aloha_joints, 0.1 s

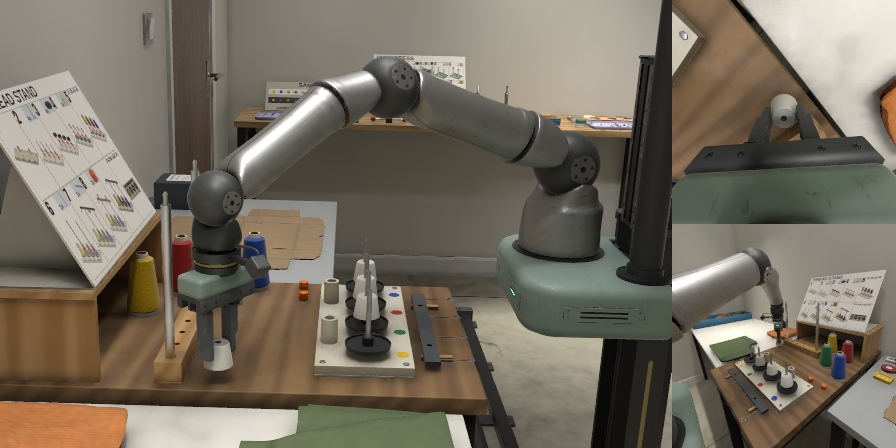R joints -18 63 30 60 -30 63 -97, 616 357 852, 0 0 -100, 59 81 0, 34. Torso joints 518. Camera 442 1478 1353, 1 -96 -27, -100 -1 2
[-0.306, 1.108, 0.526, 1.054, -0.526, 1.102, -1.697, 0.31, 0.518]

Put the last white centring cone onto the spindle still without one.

[-0.272, 0.980, 0.542, 1.231, -0.509, 1.067, -1.654, 0.26, 0.518]
